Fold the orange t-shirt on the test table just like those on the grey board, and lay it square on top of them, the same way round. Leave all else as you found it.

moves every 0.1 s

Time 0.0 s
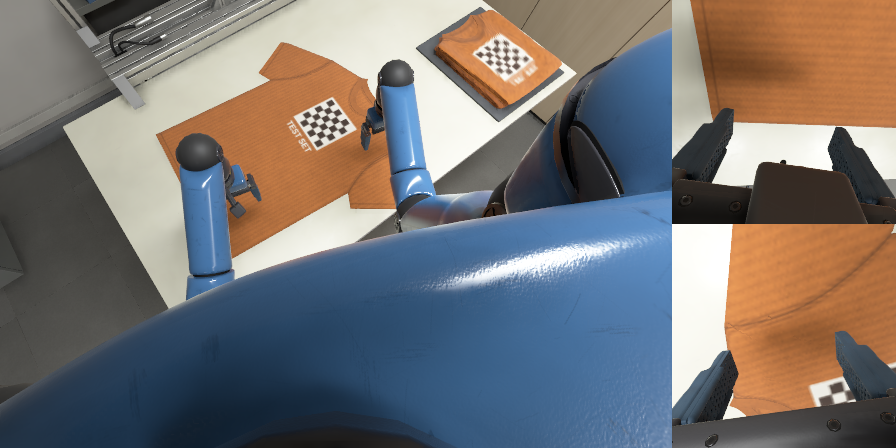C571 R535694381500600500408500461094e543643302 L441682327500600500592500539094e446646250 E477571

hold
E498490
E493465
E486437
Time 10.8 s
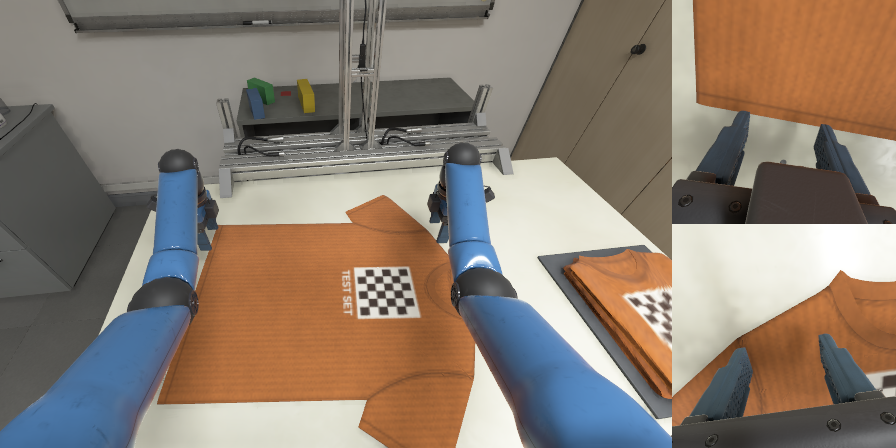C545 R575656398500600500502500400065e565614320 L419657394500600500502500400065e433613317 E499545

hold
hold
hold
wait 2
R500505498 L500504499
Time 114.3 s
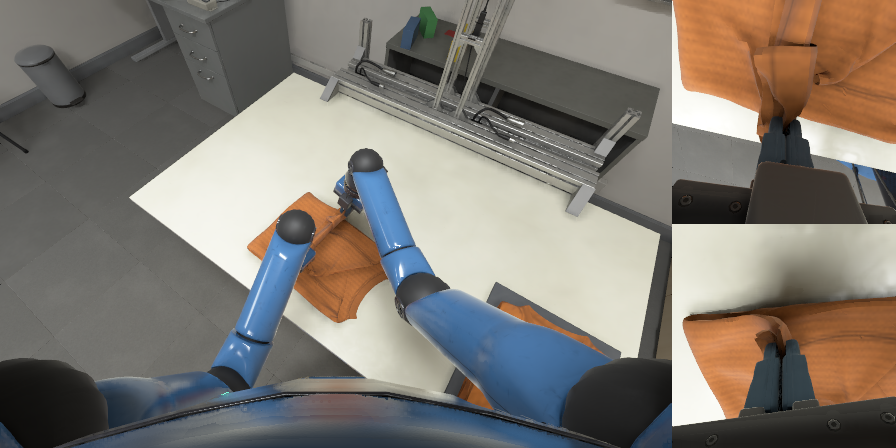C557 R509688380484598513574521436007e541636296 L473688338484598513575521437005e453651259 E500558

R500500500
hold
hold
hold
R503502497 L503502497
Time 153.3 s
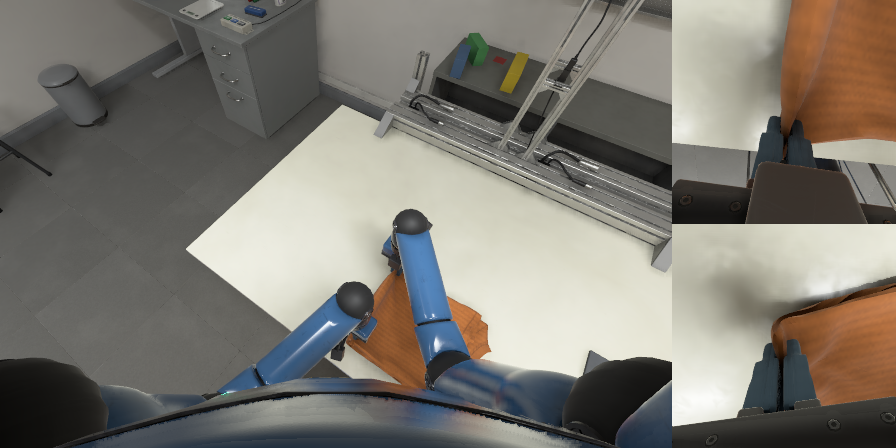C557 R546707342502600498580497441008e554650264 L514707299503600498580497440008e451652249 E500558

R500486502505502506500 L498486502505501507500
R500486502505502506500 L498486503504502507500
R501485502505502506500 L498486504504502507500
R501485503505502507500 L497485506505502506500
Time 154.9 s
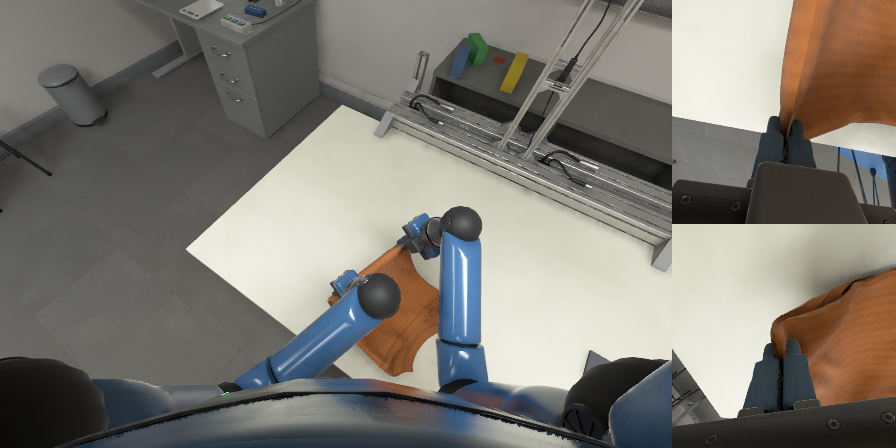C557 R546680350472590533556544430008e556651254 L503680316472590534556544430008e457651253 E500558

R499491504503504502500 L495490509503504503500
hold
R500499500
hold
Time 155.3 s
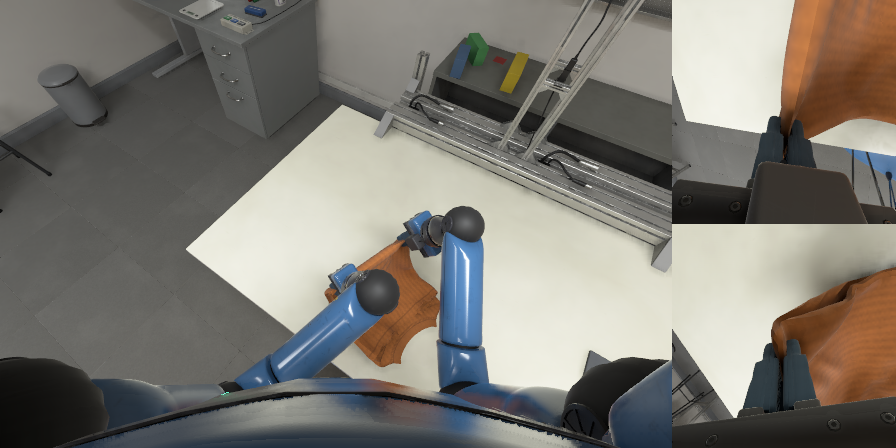C557 R546678351472589537553546429008e556652254 L502677318471588537552547429008e457651253 E500558

hold
hold
L499500500
hold
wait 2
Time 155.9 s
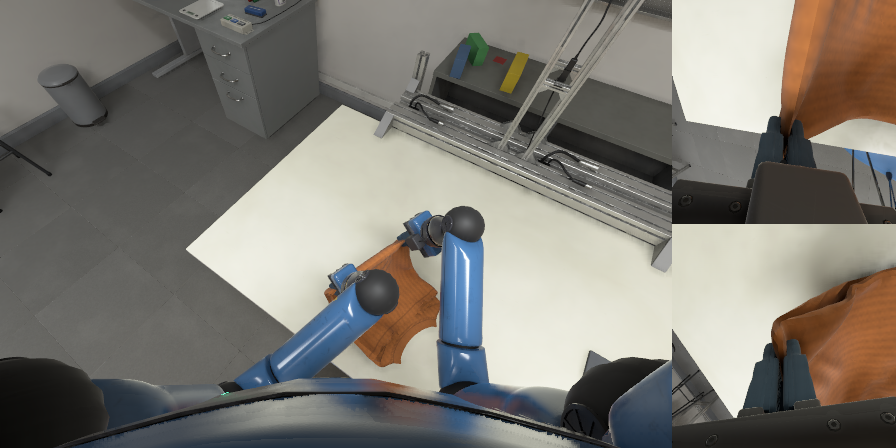C557 R546678351472589537553546429008e556652254 L502678318471588537553547429008e457651253 E500558

R499491503503503502500 L496491507503503501500
R497482505506506503500 L491483515506506502500
R497480506506507503500 L489482517506507503500
R497481507505507503500 L490482517505507503500
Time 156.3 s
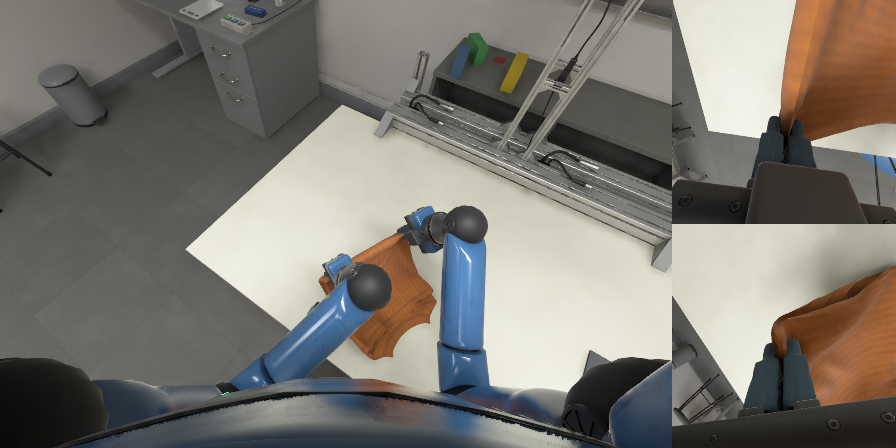C557 R545671353472585545545553428008e556652253 L499671324473585546545553428008e456651252 E500558

R497482508504507503500 L491482517504506503500
R497483508504506503500 L491482517504506503500
R497483507504506502500 L492482517504506502500
R497482507504506502500 L492483517504505502500
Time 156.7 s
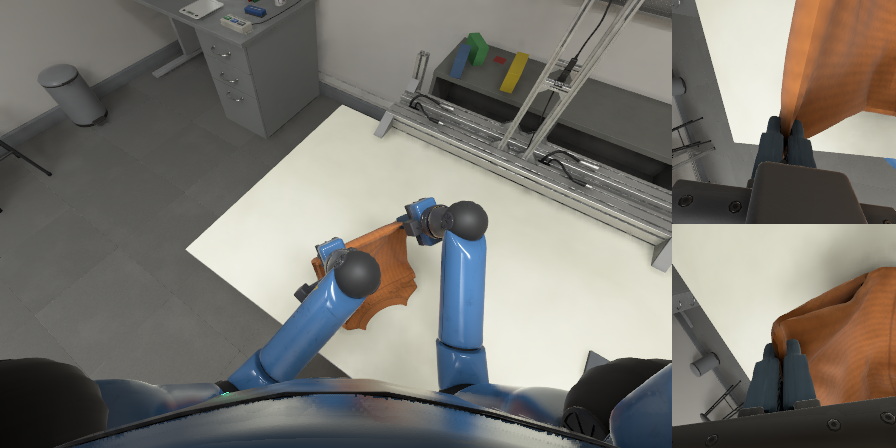C557 R543663356474581553536559428008e556652253 L495663332474581553536559428008e456651253 E500558

R497482508504505502500 L492482517504505502500
R497482508503505502500 L492482516504505502500
R496482508503506502500 L492482517504505502500
R496482509503506501500 L493482518503505502500
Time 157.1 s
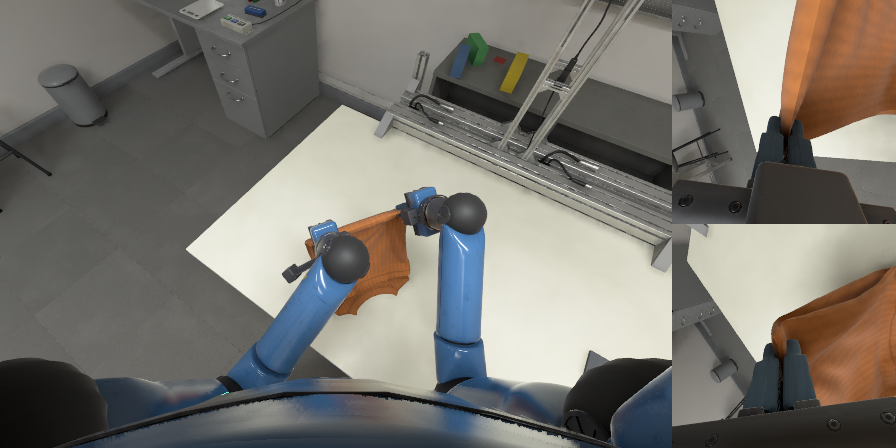C557 R542655360476577559528563428008e556651257 L491655340477577559529563428008e457651256 E500558

R496482509503505501500 L493482518503505502500
R496483509503505501500 L492482518503505501500
R496482509503505501500 L492483518503505501500
R496482509503505501500 L493483517503505501500
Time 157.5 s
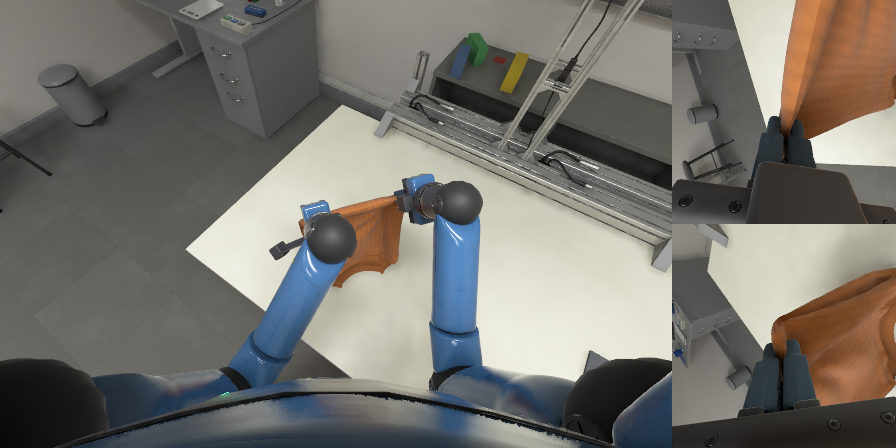C557 R540647364480575564522567429008e555650261 L488648348480575564523567429008e459650259 E500558

R496483510503505501500 L493482517503505501500
R495483510503505501500 L493483518503505501500
R496483510503505501500 L493484519503505501500
R496483510503504501500 L493484518503504501500
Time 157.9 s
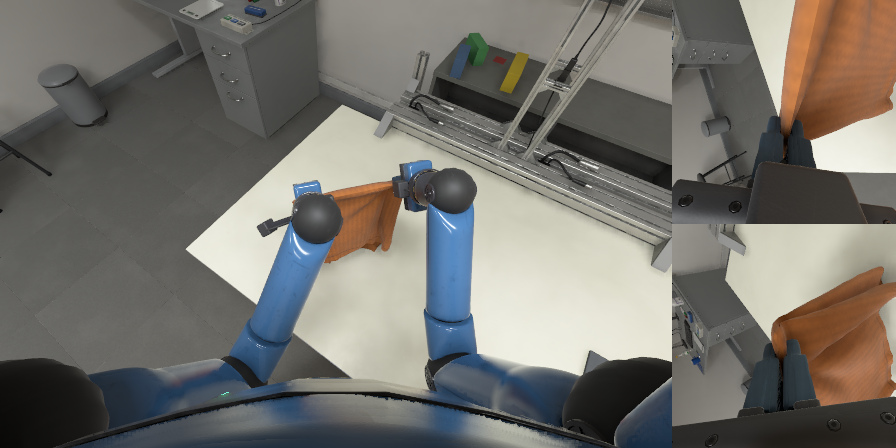C557 R538640369484572568516570430008e554649267 L485640356485572568516570430008e460649264 E500558

R495484509502504501500 L493483517503504501500
R495484509502505501500 L493484517502504501500
R495485510502505501500 L493484517502504500500
R495485510502504500500 L494484517502504500500
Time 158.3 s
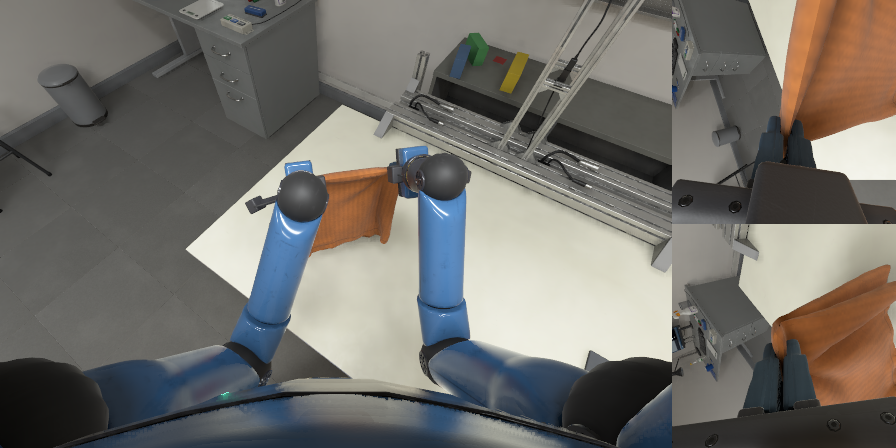C557 R536633373488570571511572431008e552648273 L482633364489569571512572432008e461647271 E500558

R495485510502504500500 L494485517502504500500
R495485509502504500500 L494486517502504501500
R496485509502504500500 L494486517502504501500
R496486509501504501500 L494486516501504500500
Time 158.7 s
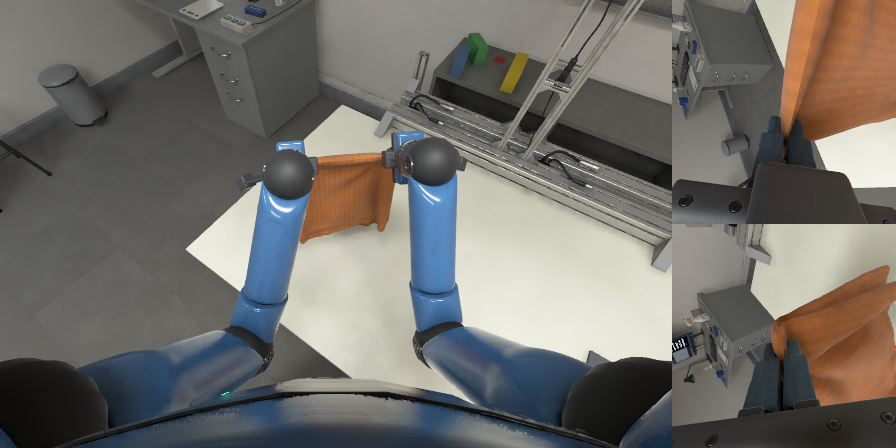C557 R534627377493568573507573433008e549645280 L480627372493568573507574433008e462645277 E500558

R495487509501504501500 L494486515501503500500
R495487509501504500500 L494486515501503500500
R496488509501503500500 L495487514501503500500
R496487508501503500500 L495488514501503500500
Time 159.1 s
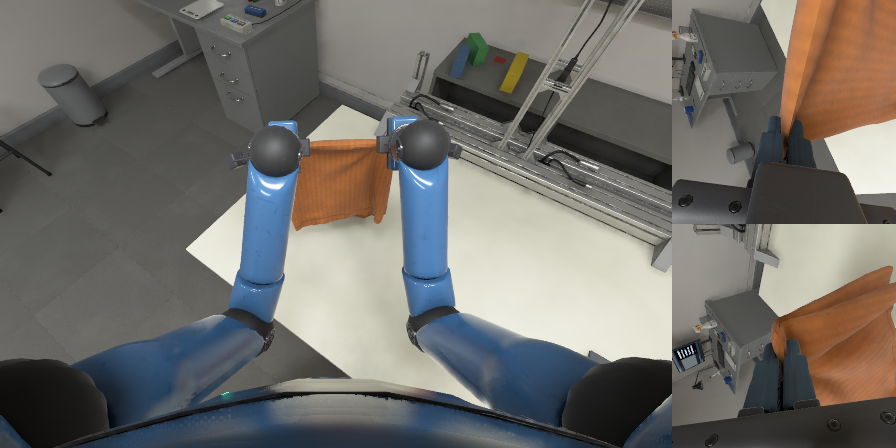C557 R532621382496567574503574433008e546642286 L477621379496567574504574433008e462642285 E500558

R496487508501503500500 L495488514501503500500
R496489508500503500500 L496488513501503500500
R496489507500503501500 L495489512501503500500
R496490506501503501500 L496491511500503500500
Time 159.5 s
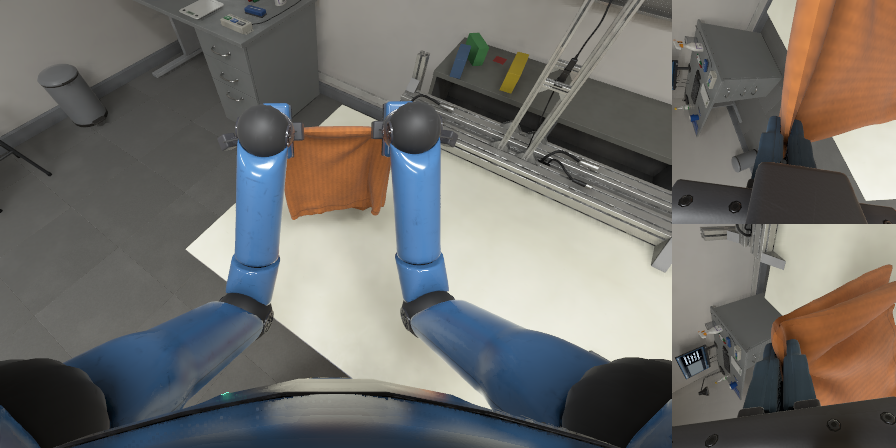C557 R530616385499567574500574433008e544639291 L475617385500567575501575433008e461639291 E500558

R498494504 L498493506
L499497501
R501498499500500500500
hold
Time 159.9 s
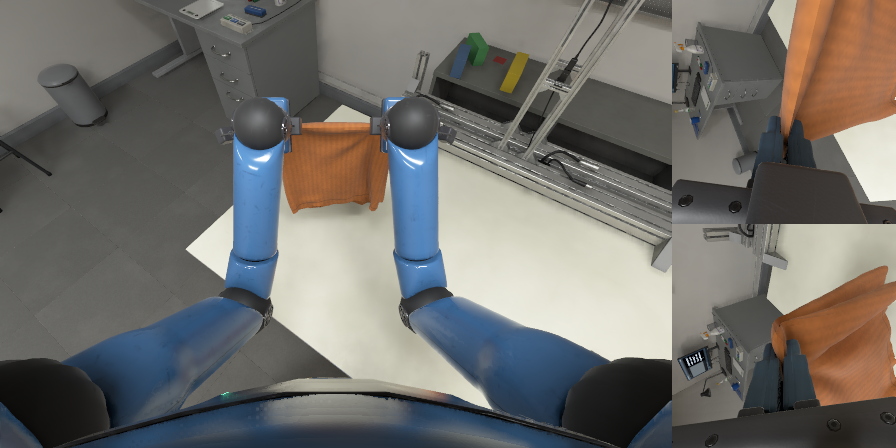C557 R529615386500567574500574433008e543638293 L475616386501567574500574433008e461638293 E500558

hold
R500500500
hold
hold
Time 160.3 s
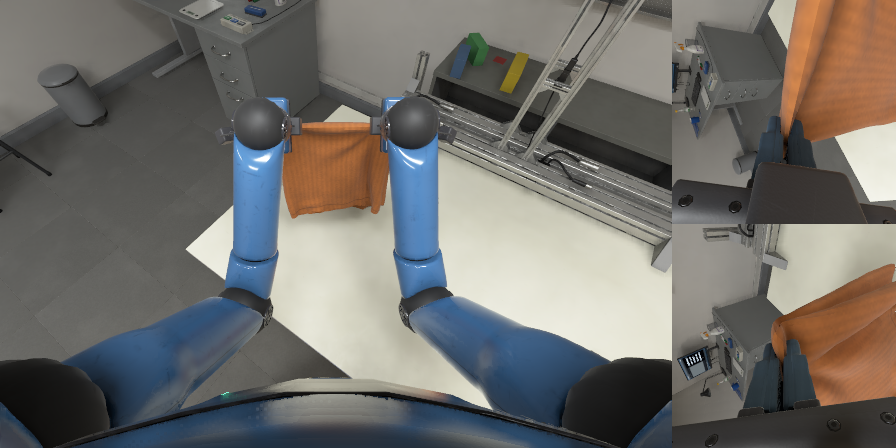C557 R529616386500567574500574433008e543638293 L475616386501567574500574433008e461638293 E500558

hold
hold
hold
hold
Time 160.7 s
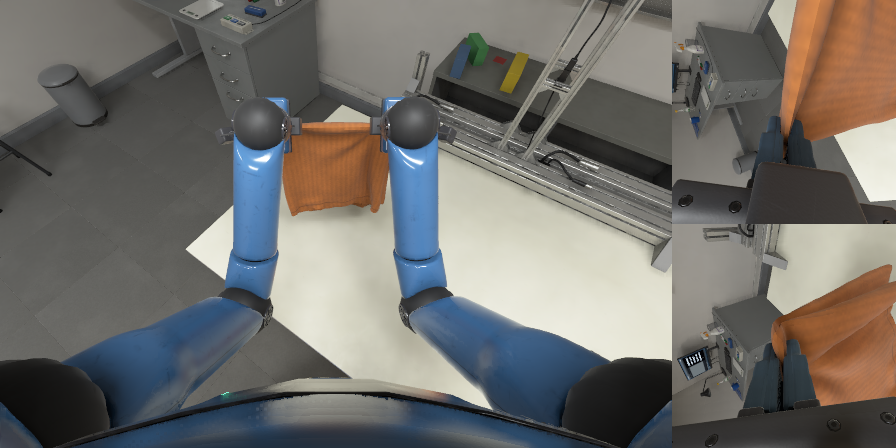C557 R529616386500567574500574433008e543638293 L475616386501567574500574433008e461638293 E500558

E494499
E476494
E447487
E416480
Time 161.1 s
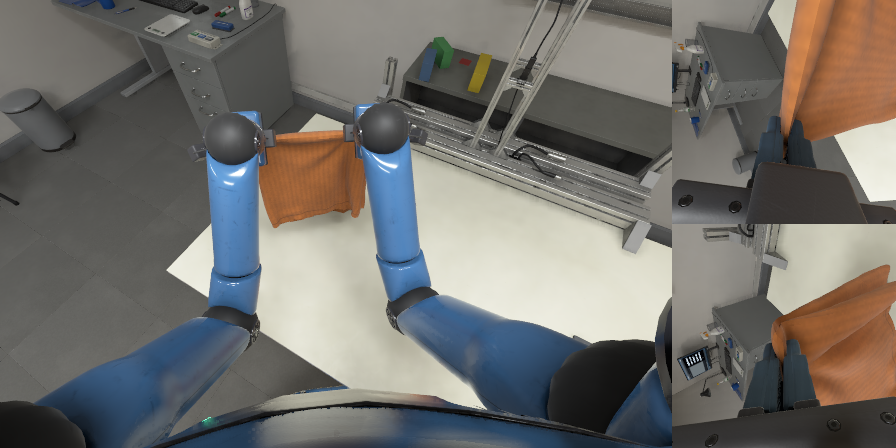C556 R508616388490567574509574434008e534638297 L454616380490567574510574434008e453638286 E492556

E388473
E365468
E351465
L500499500500500501500 E345463
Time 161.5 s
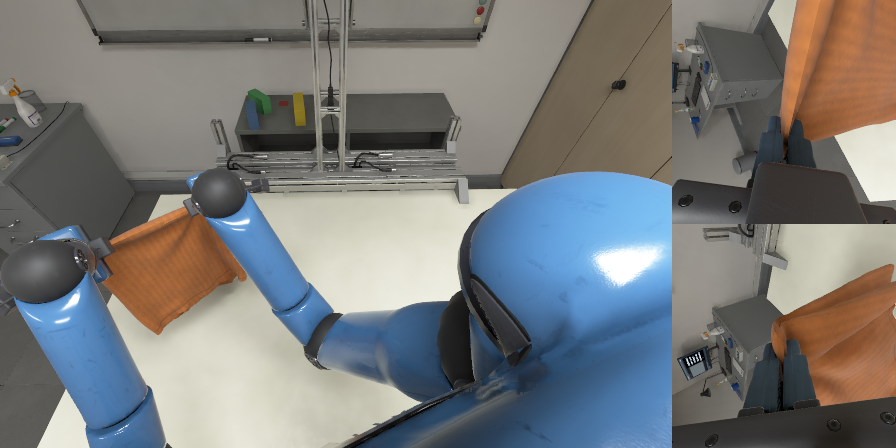C548 R421619363450567555544574450008e493641303 L380619326451567556545575451008e432641248 E458548

E349464
E362467
E383472
E411479
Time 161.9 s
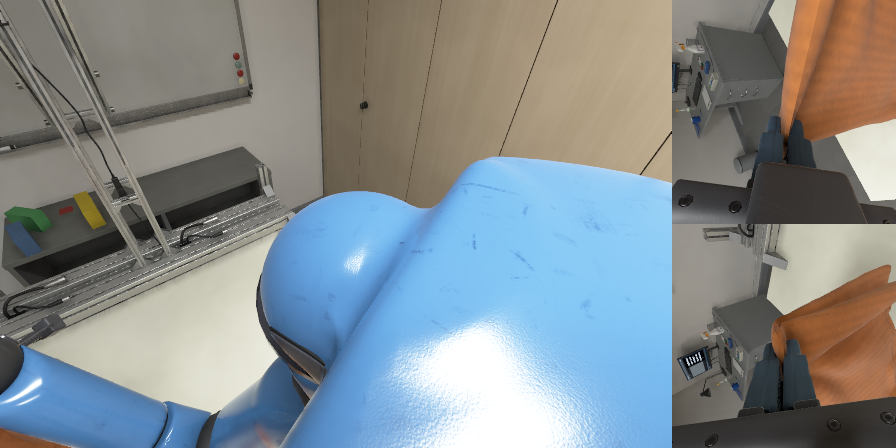C539 R360621293428567518565574484008e454644284 L347621240428567518565575484008e434644204 E424540

E444487
hold
hold
hold
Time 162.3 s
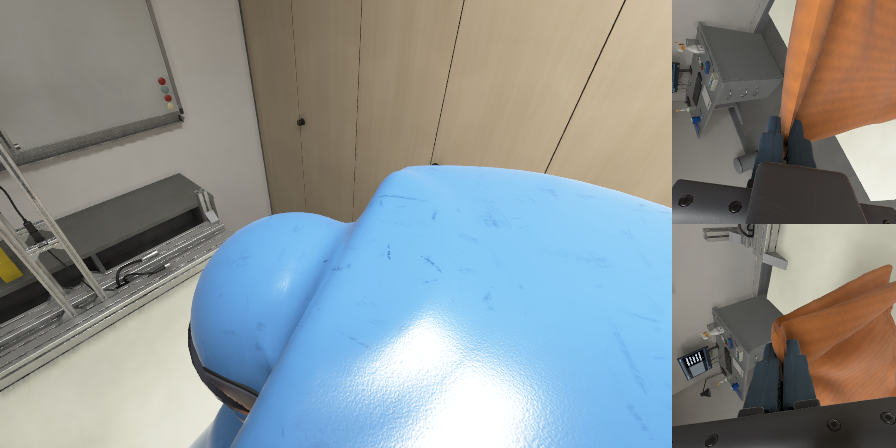C537 R353622272426567507566574493008e447644276 L347622218426567508566575493008e439644194 E416538

hold
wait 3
E509502
E530505
E560510
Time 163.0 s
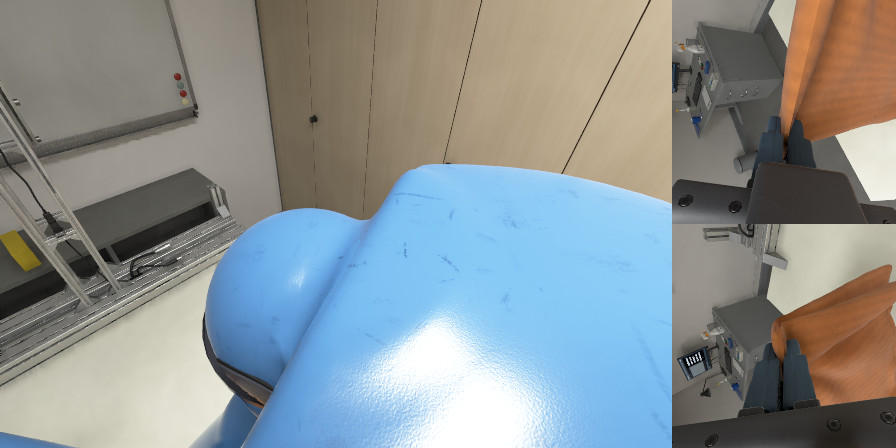C538 R356622283427567513566574488008e450644280 L347622229427567513566575488008e436644199 E420539

E590515
E617519
E638523
E651525
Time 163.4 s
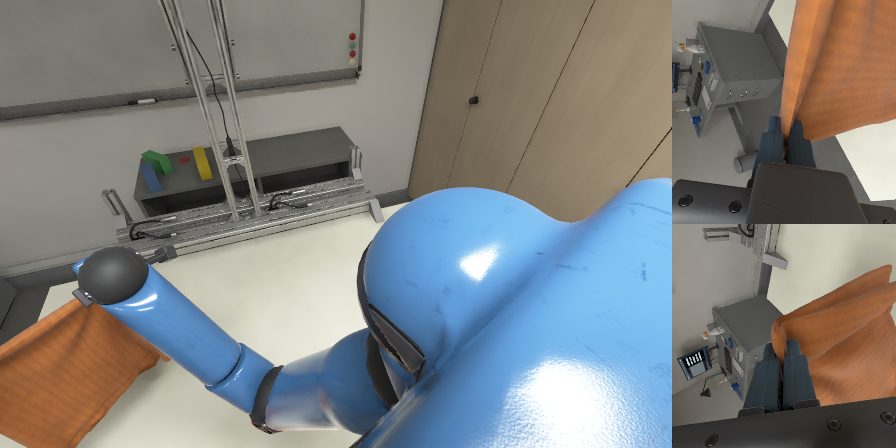C543 R402620349443567548551574457008e483642300 L367620307443567548551575457008e430642237 E450544

E655526
E649525
E634523
E612519
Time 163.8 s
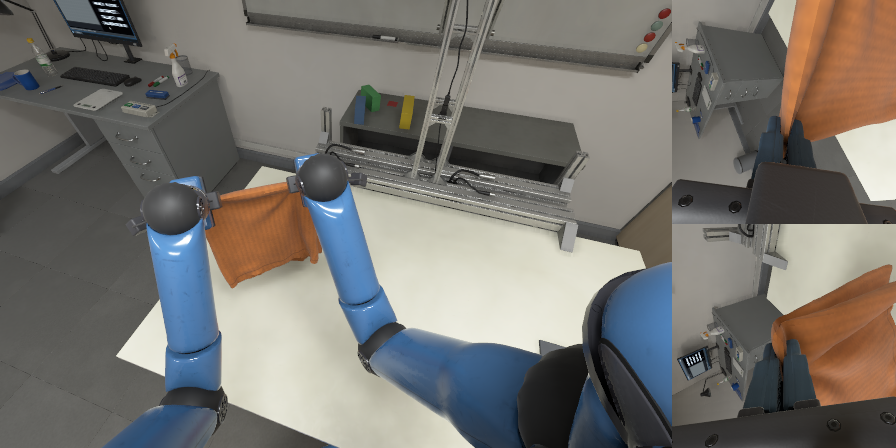C549 R494618386483567572515574435008e528640298 L441618374483567573515575435008e448640280 E487550

E582514
E549508
hold
hold
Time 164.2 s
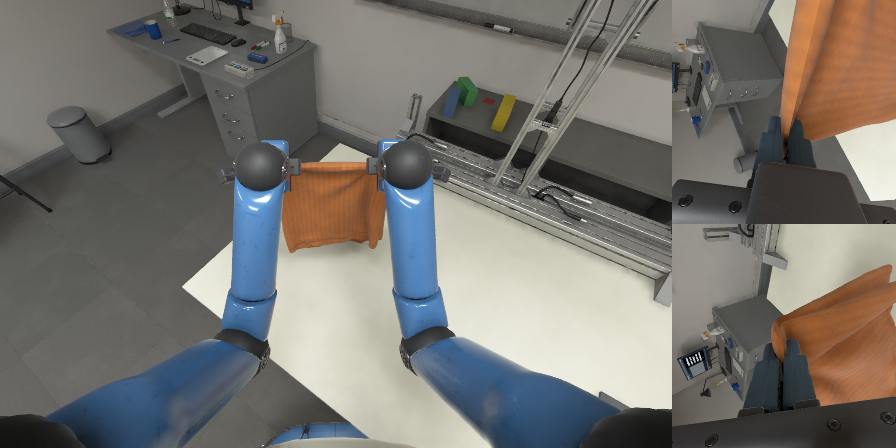C551 R529617384499567574500574433008e543640291 L474617384500567575500575433008e461640291 E500552

hold
hold
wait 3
B499499499
B497496497
